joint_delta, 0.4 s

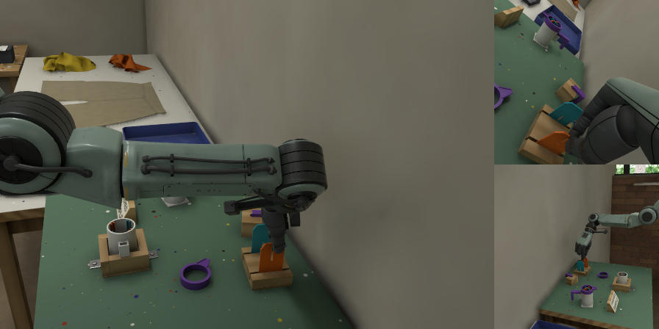R joints 28 43 45 41 -80 -93, 730 -194 96, 15 -2 -99, 53 85 6, 0, tips 19 47 148, 22 63 150, 8 52 85, -13 49 76. Torso joints 776. Base. Camera 251 -673 597, 57 69 -45, 79 -61 5

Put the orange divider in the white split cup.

R500490585493443549501t503523490i505476489m500500493r500501495 B500500500
